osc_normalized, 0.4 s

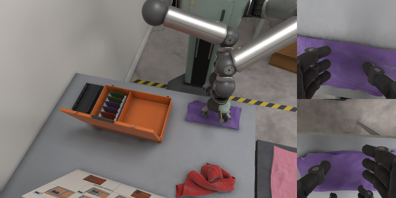R 431 105 78, 3 4 -100, -14 99 3, 50, tips 0 -35 145, 23 33 147, 0 33 147, -23 33 147. L 541 116 54, -3 3 -100, 12 -99 -3, 49, tips 0 34 145, 23 -33 147, 0 -33 147, -23 -33 147. Base. Camera 1040 26 896, -51 -23 -83, -29 95 -9

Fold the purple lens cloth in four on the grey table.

[-0.002, 0.033, -0.088, 0.001, 0.030, -0.140, 0.20, 0.000, 0.000, 0.000, 0.000, 0.000, 0.000, 0.000, 0.000, 0.000, 0.000, 0.000, 0.000, -0.009, -0.015, -0.157, 0.008, -0.024, -0.104, 0.20, 0.000, 0.000, 0.000, 0.000, 0.000, 0.000, 0.000, 0.000, 0.000, 0.000, 0.000, 0.000, 0.000, 0.000, 0.000]
